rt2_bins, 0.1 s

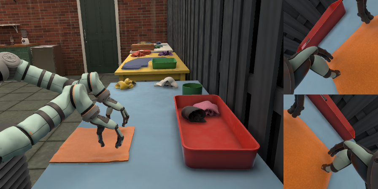R 621 -76 41, -1 -1 -100, 100 0 -1, 37, tips 13 14 105, 18 63 105, 4 65 105. L 621 90 42, -1 1 -100, -100 0 1, 40, tips 13 -13 105, 18 -66 106, 4 -65 105. Base. Camera 780 -773 425, -6 96 -29, 100 5 -4

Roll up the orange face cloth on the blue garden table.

0 113 128 130 128 126 128 161 128 128 128 128 128 128 128 128 128 113 127 130 128 126 128 146 128 128 128 128 129 128 128 128 128 128 128 128
